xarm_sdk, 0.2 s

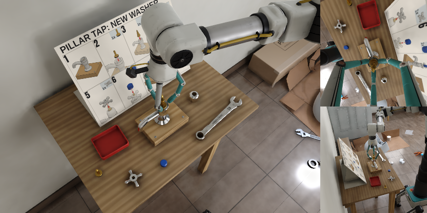R 523 -84 971, 0 0 -100, 67 -74 0, 32, tips 0 -23 199, 19 11 199, -20 12 199. Base. Camera 177 175 1633, 43 -31 -85, -59 -81 0
arm.set_servo_cartesian([523.2, -84.4, 971.3, -179.8, 0.1, 42.0])
arm.set_gripper_position(156)
arm.move_thumb(0.0, -22.5, 199.4)
arm.move_index(19.0, 11.0, 199.4)
arm.move_middle(-19.8, 11.7, 199.3)
base.move(0.0, 0.0, 0.0)

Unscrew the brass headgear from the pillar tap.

arm.set_servo_cartesian([522.9, -84.0, 971.1, -179.7, 0.1, 42.4])
arm.set_gripper_position(115)
arm.move_thumb(0.0, -17.6, 199.4)
arm.move_index(15.9, 9.1, 199.4)
arm.move_middle(-15.8, 9.7, 199.3)
base.move(-0.1, 0.0, 0.0)
